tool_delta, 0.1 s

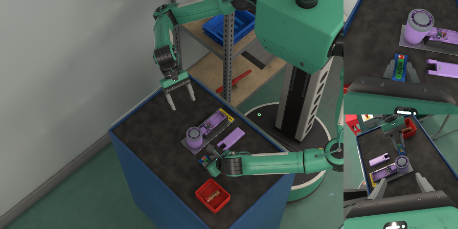R -85 1654 1113, 29 78 -55, -88 0 -47, 80. L 9 1799 915, -44 76 48, 74 0 67, 32. Camera 2788, -7 84 54, 100 8 0

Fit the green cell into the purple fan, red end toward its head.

R500500500 L500500499500500500468
